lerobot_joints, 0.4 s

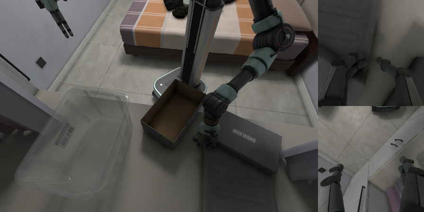R joints 58 0 58 0 -116 -90, 656 -237 314, 0 0 -100, 0 100 0, 126, tips 0 -75 146, 12 74 147, -12 74 147. L joints -15 50 85 -150 58 -32, 395 601 49, 24 32 -92, 80 -60 0, 22, tips 0 20 145, 12 -19 147, -12 -19 147. Torso joints 693. Camera 659 648 731, -27 -44 -86, -82 57 -3
{"right_j1.pos": 57.5, "right_j2.pos": 0.0, "right_j3.pos": 58.0, "right_j4.pos": -0.1, "right_j5.pos": -115.5, "right_j6.pos": -90.0, "right_grip.pos": 100, "right_thumb_x.pos": 0.0, "right_thumb_y.pos": -74.9, "right_thumb_z.pos": 145.6, "right_index_x.pos": 11.5, "right_index_y.pos": 73.6, "right_index_z.pos": 146.7, "right_middle_x.pos": -11.5, "right_middle_y.pos": 73.6, "right_middle_z.pos": 146.7, "left_j1.pos": -15.2, "left_j2.pos": 49.9, "left_j3.pos": 85.3, "left_j4.pos": -150.2, "left_j5.pos": 57.6, "left_j6.pos": -31.6, "left_grip.pos": 18, "left_thumb_x.pos": 0.0, "left_thumb_y.pos": 20.0, "left_thumb_z.pos": 145.3, "left_index_x.pos": 11.5, "left_index_y.pos": -19.0, "left_index_z.pos": 146.7, "left_middle_x.pos": -11.5, "left_middle_y.pos": -19.5, "left_middle_z.pos": 146.9, "t1.pos": 693.5}

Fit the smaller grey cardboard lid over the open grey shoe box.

{"right_j1.pos": 57.5, "right_j2.pos": 0.0, "right_j3.pos": 58.2, "right_j4.pos": -0.1, "right_j5.pos": -115.6, "right_j6.pos": -90.0, "right_grip.pos": 100, "right_thumb_x.pos": 0.0, "right_thumb_y.pos": -74.9, "right_thumb_z.pos": 145.6, "right_index_x.pos": 11.5, "right_index_y.pos": 73.6, "right_index_z.pos": 146.8, "right_middle_x.pos": -11.5, "right_middle_y.pos": 73.6, "right_middle_z.pos": 146.8, "left_j1.pos": -20.6, "left_j2.pos": 52.3, "left_j3.pos": 90.5, "left_j4.pos": -149.4, "left_j5.pos": 57.9, "left_j6.pos": -25.3, "left_grip.pos": 18, "left_thumb_x.pos": 0.0, "left_thumb_y.pos": 19.4, "left_thumb_z.pos": 145.2, "left_index_x.pos": 11.5, "left_index_y.pos": -19.1, "left_index_z.pos": 146.6, "left_middle_x.pos": -11.5, "left_middle_y.pos": -19.8, "left_middle_z.pos": 146.9, "t1.pos": 693.4}
